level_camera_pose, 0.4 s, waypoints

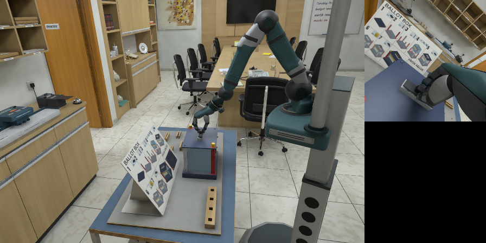R 72 570 1146, -6 100 -4, -97 -5 23, 9, tips 15 33 125, 22 57 126, 4 58 125. Base. Camera 807, -2 41 91, 100 4 0
R518643536494600496403495523009t500500500i500500500m500500500 B500500500

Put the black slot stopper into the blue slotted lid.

R518643536495600496403496523014t500497500i500503500m500503500
